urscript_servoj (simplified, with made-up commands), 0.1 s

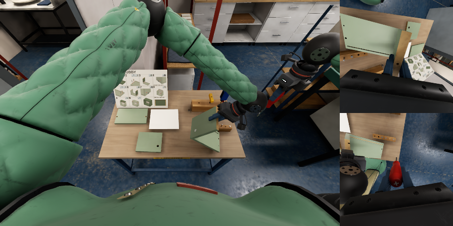R joints 92 88 -93 133 90 -89 24, 512 -464 438, -1 1 -100, 35 -94 -1, 27. L joints 99 -15 -119 99 100 -93 -81, 497 -230 283, 10 57 -81, 15 80 58, 16. Torso joints 890. Base. Head 0 54. Camera 135 -11 859, 58 1 -82, 0 -100 -1
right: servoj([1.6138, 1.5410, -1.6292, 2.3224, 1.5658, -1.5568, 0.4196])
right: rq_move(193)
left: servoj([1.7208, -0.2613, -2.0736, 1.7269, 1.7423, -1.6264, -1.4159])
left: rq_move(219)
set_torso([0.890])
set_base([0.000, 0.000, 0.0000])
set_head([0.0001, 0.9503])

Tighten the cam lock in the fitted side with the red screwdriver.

right: servoj([1.6138, 1.5386, -1.6292, 2.3237, 1.5652, -1.5577, 0.4231])
right: rq_move(255)
left: servoj([1.6640, -0.1844, -2.0741, 1.7767, 1.6504, -1.5717, -1.4055])
left: rq_move(255)
set_base([0.000, 0.000, 0.0001])
